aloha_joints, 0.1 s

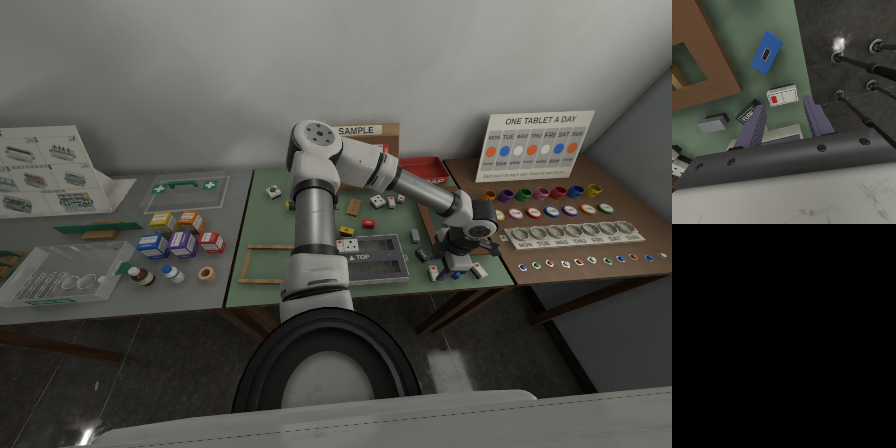R joints -7 101 106 119 88 71 -16, 514 -321 62, 0 1 -100, -100 7 0, 52. Torso joints 666. Base. Head -4 53. Camera 244 -6 650, 61 -5 -79, -8 -100 0
[-0.118, 1.759, 1.858, 2.070, 1.534, 1.241, -0.278, 0.47, 0.666, 0.000, 0.000, 0.000, -0.076, 0.917]

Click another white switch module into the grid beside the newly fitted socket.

[-0.104, 1.736, 1.886, 2.054, 1.562, 1.227, -0.281, 0.47, 0.666, 0.000, 0.000, 0.000, -0.079, 0.917]
